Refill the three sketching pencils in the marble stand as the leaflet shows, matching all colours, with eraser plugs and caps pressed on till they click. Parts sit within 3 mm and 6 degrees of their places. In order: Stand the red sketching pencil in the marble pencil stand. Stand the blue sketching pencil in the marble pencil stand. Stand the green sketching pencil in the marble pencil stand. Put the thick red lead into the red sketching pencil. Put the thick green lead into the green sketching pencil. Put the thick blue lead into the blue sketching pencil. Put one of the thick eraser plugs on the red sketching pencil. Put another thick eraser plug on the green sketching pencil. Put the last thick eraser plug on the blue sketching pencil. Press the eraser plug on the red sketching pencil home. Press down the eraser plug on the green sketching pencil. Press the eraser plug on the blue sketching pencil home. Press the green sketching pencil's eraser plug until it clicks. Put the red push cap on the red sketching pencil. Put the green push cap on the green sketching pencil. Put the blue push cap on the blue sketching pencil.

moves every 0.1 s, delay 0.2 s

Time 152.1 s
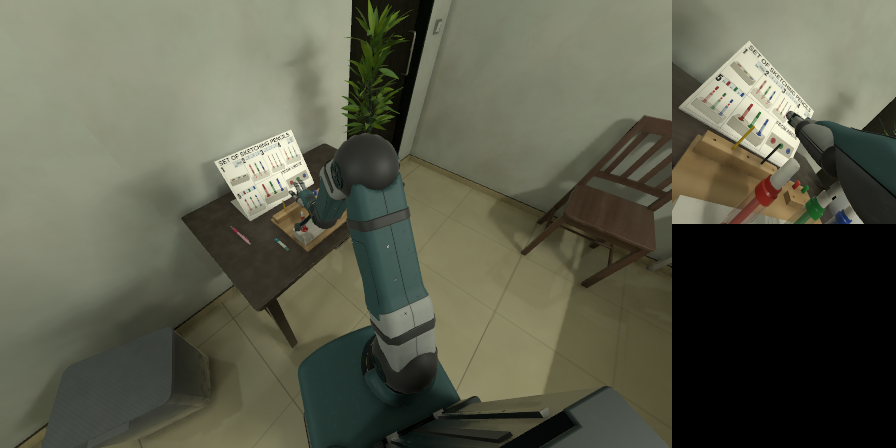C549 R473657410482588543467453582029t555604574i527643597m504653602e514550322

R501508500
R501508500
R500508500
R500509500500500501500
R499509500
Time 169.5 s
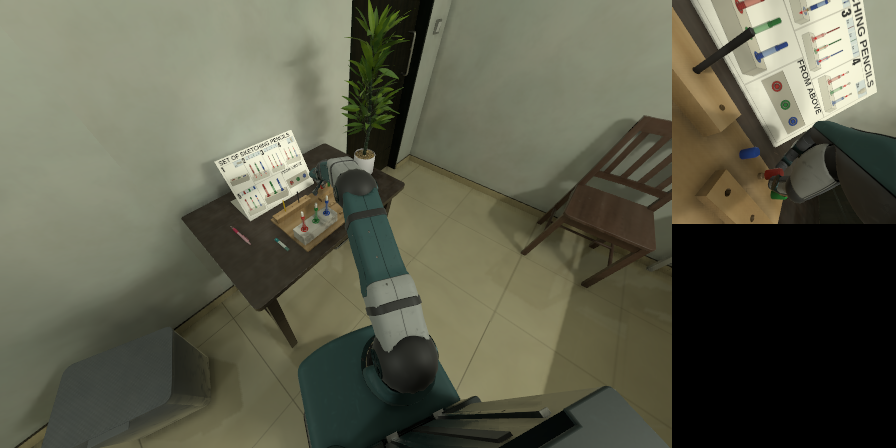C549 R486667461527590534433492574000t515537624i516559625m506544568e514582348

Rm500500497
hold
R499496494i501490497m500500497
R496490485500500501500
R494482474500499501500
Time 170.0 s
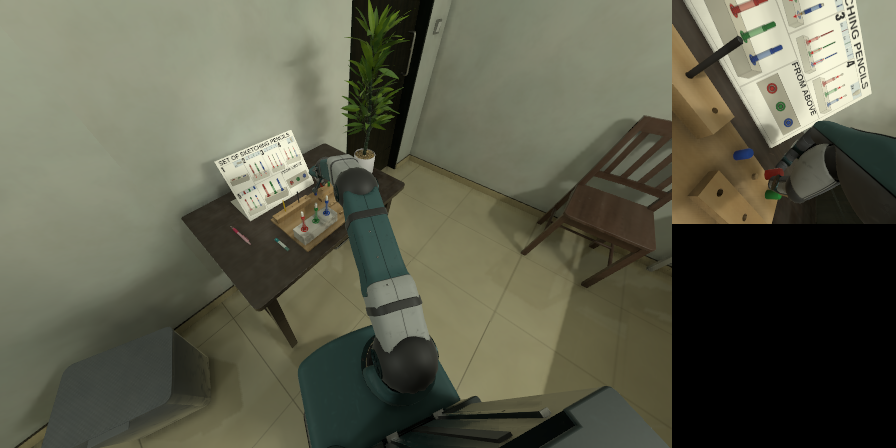C549 R486666459527590533433492574000t515537624i516559625m506544564e514581347

R492478464499498501500
R491476458499498501500
R491476456499498501500
R491477455499497501500
R491478455499497500500
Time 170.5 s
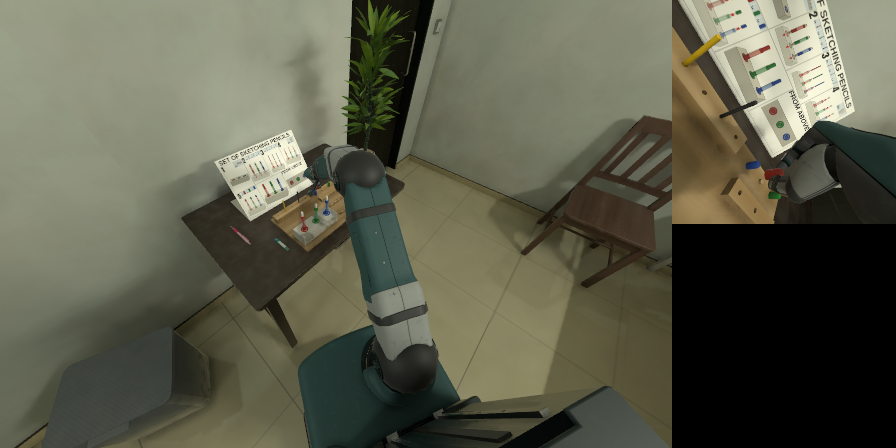C549 R481654440524591534431491572000t515536624i516559625m507544563e514562334

R491478455499496500500
R491478455499496500500
R492478454499496500500
R492478454499496501500
R493479454500496500500
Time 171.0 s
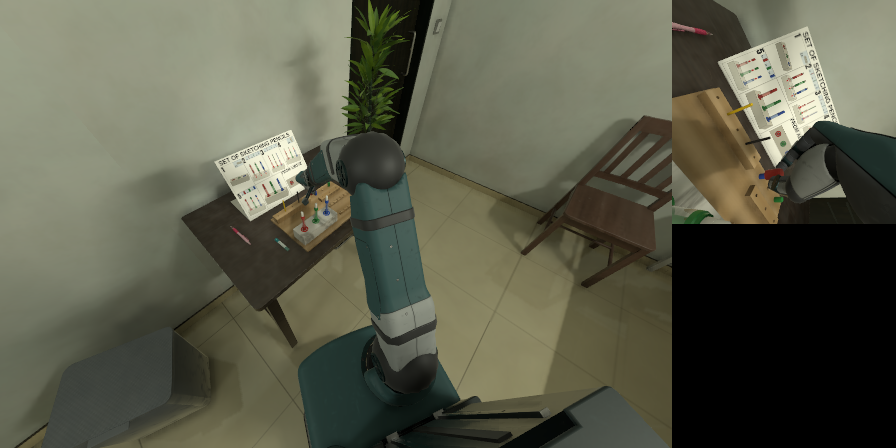C549 R477643416521591536426491567000t515536624i516559625m507544563e516546316

R492480453500495500500
R493481454499495500500
R493483456499495500500
R494491465499496500500
R497503480
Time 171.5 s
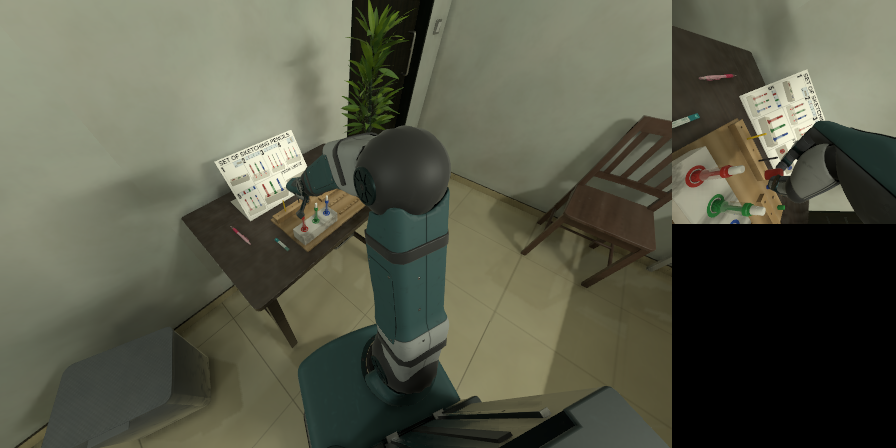C549 R473633393517591538420490560000t515536624i516559625m507544563e522535296

R498508493
R498506498500500500500
R499501499
R500500500500500500500
hold
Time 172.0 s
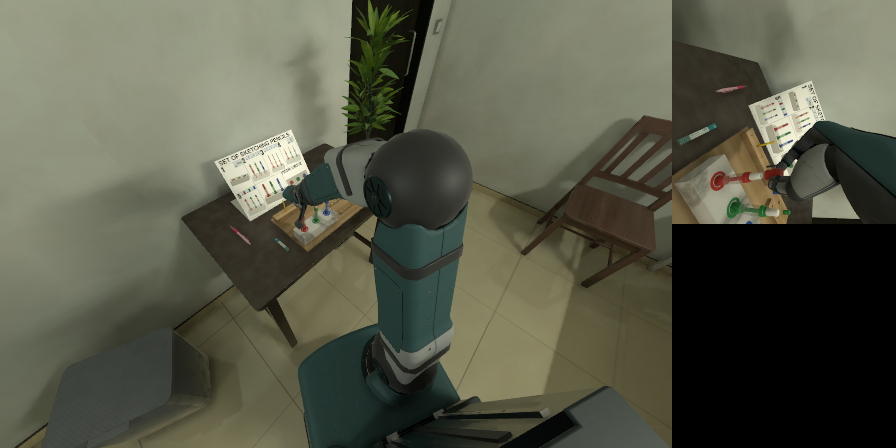C549 R473635389516591538420490559000t515536624i516559625m507544563e522535294

hold
R500503500
R500506499
R500507500
R500505500
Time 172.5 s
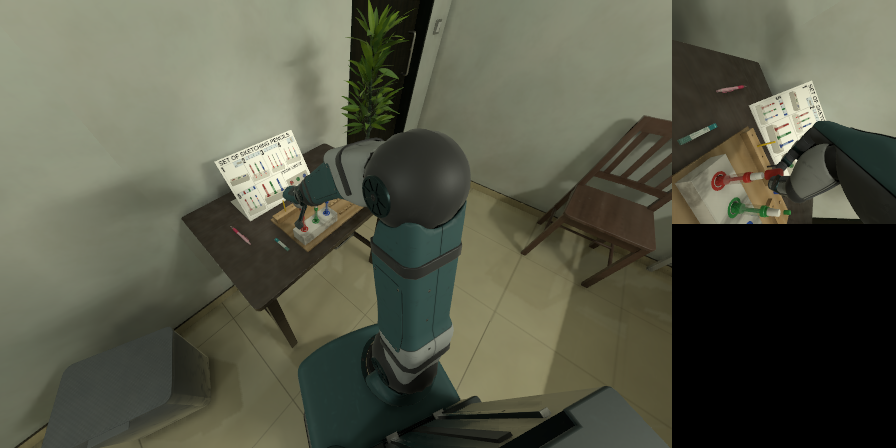C549 R473637389516591538420490559000t515536624i516559625m507544563e522535294

R500504500
R500503500
R500503500
R500503500
R500503500
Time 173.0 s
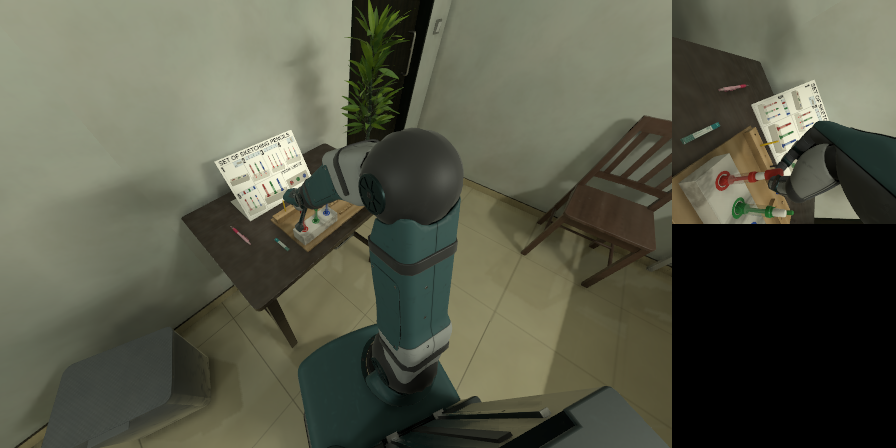C549 R473639389516591538420490559000t515536624i516559625m507544563e521535296

hold
hold
R500499500
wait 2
R500504500t501515495i502485494m500501500
R500508500t502520492i504480491
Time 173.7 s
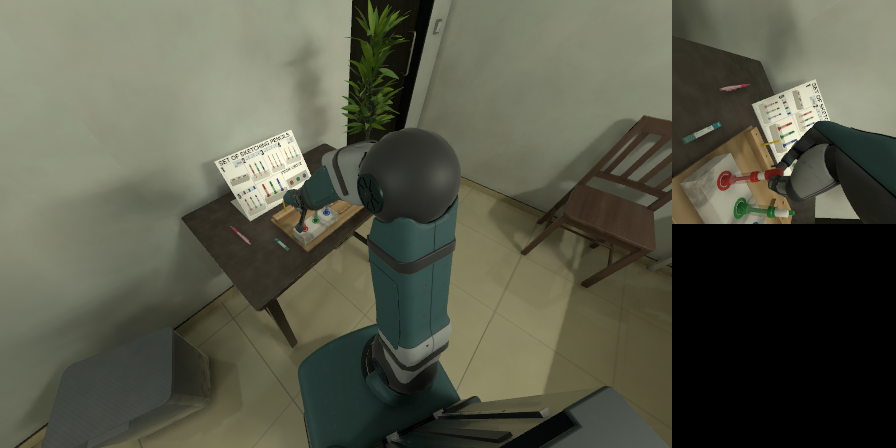C549 R473639389516591538420490559000t515536624i516559625m507544563e521536296

R500509500t502521492i504479491
R500507500
R500505500t503521492
R500505500
R500506500
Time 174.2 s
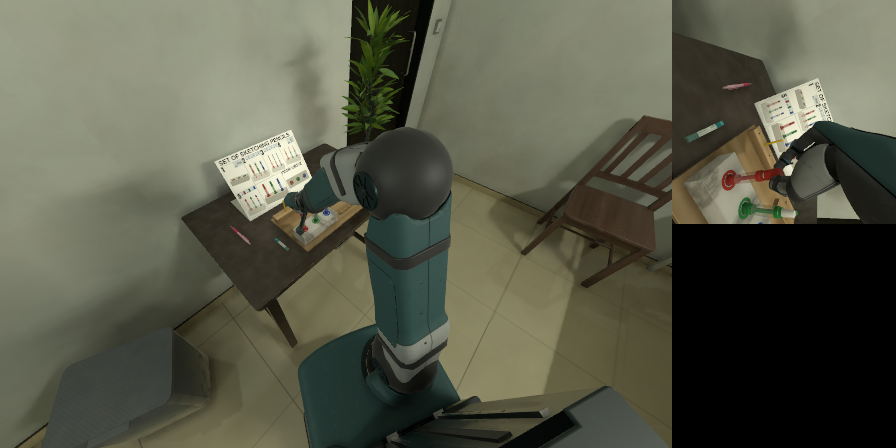C549 R473643389516591538420490559000t514537624i519558625m507545563e520536298

R500507499
Rt507520492
R501505500
Rt509520492
hold
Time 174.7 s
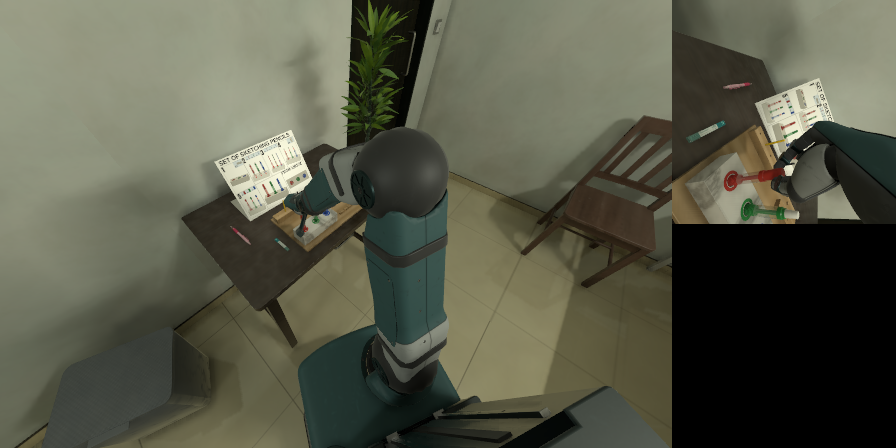C548 R472644389516591538420489559000t512538624i520558625m507545563e519537299

hold
hold
hold
Rt506511496
Rt502512495i500487494
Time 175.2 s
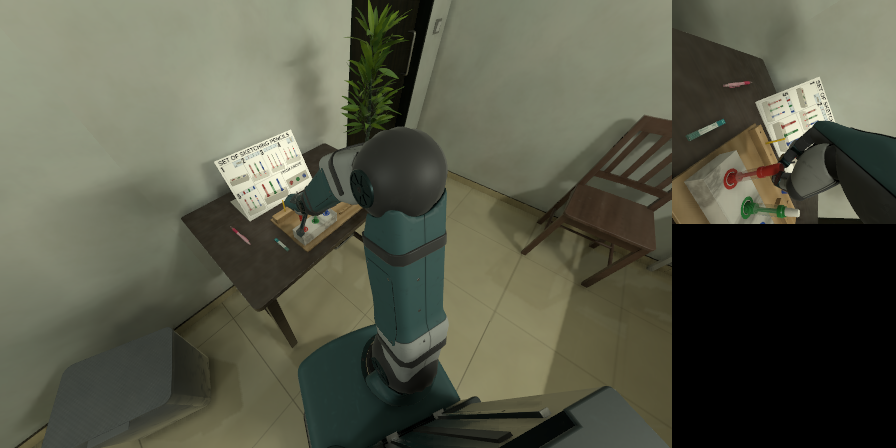C549 R473644389516591538420489559000t515546621i519551623m507545563e519537299

R499501497t503513495
hold
R500499499
R500496499t503496502i499503501m500499511
R500493499t504504499i501495498m500499509
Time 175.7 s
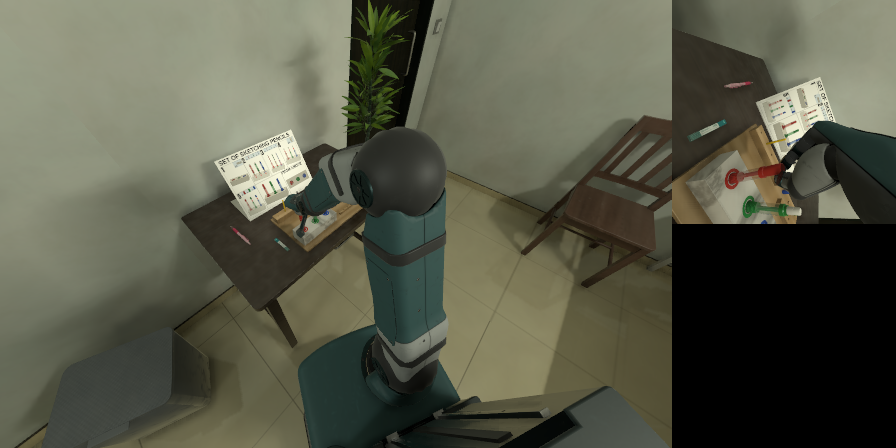C549 R472645389516591538420490559000t512546621i517552623m507545563e519537299

R500492499t504512495i502488495m500500504
R500492499t504516493i503484493m500500497
R499495499
Rt503493503i499507502m500499500
Rt504497502i500502501m500500506
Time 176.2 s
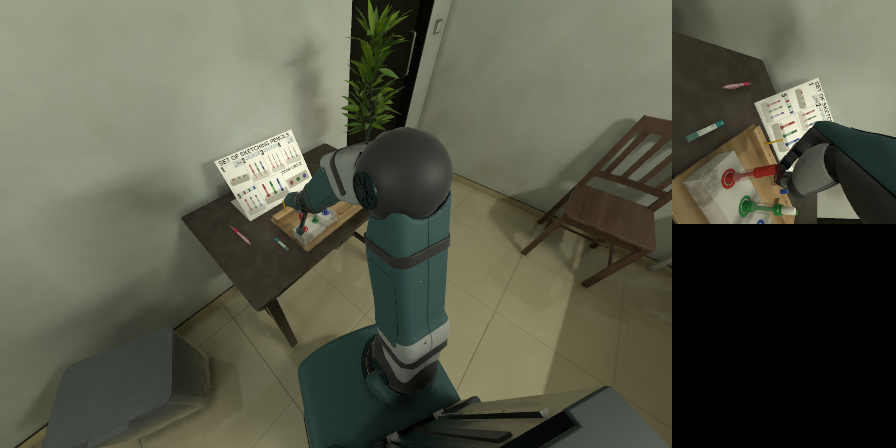C549 R473642389516591538420490559000t512547621i517552623m507544569e520536297

R500499499t504506498i501493497m500500503
Rt504513495i502486495m500501498
Rt503510496i502490496m500500497
Rt503505498i501493498
Rt502495500i499503500m500500502
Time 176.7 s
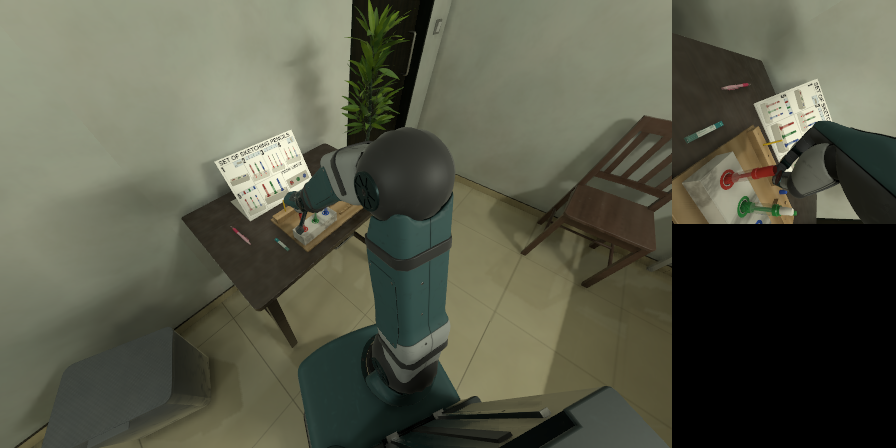C549 R473641389516591538420490559000t513544623i517553624m507544570e520536297

Rt502485502i498511501m499500505
Rt502484502i499513501m500500502
Rt501487501i499510501m500500502
Rt500494500m500500501
hold
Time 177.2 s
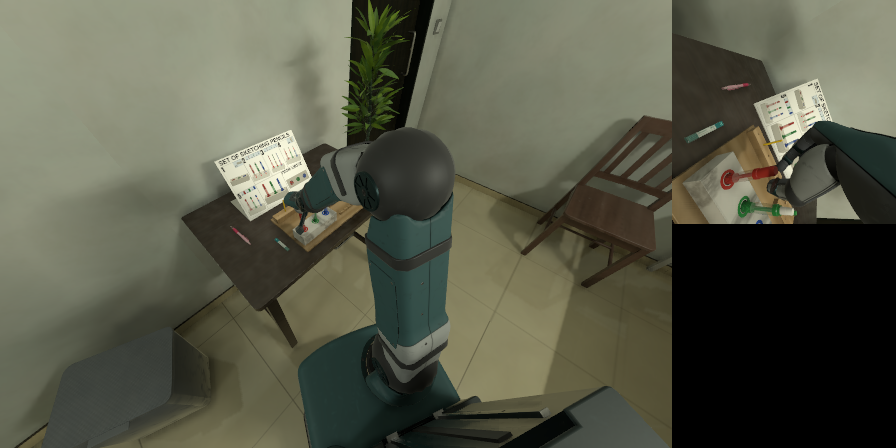C549 R473641389516591538420490559011t515529625i515565625m507544573e520536297

hold
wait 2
R499501498
R498503496500499500500
R497503495
R497503495500499500500
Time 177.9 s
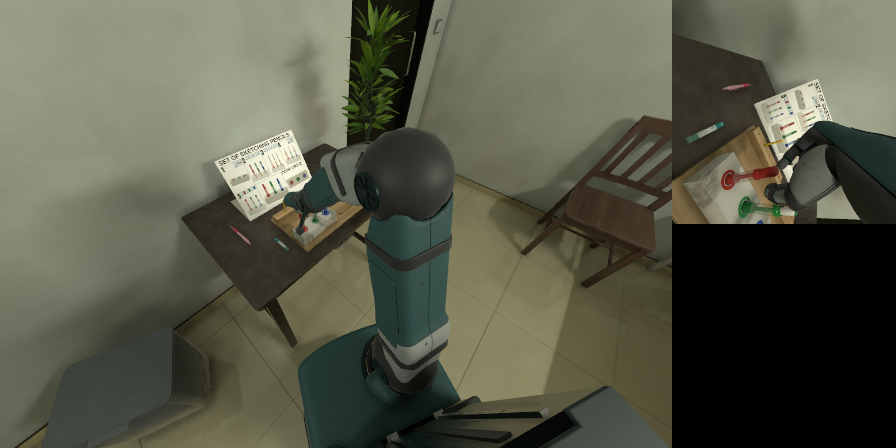C549 R472642388516591538419490558013t515527624i515566625m506544574e520536297

hold
hold
hold
Rt500505500i500495500
hold
Rt500505500i500495500
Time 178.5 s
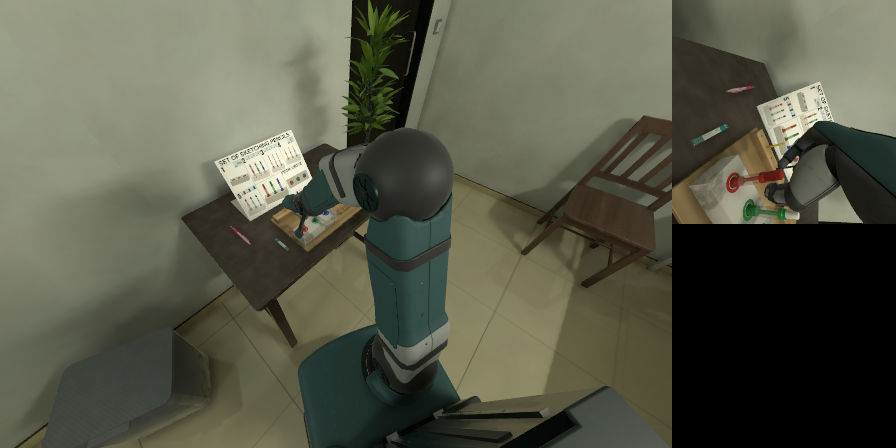C549 R471643387516591538419490558010t515529624i515564626m506544574e520536297

Rt500504500i501494500
Rt500504500i501495500
Rt500504500i501494500
Rt500501499i500498499
Rt500504499i500494498m500500499
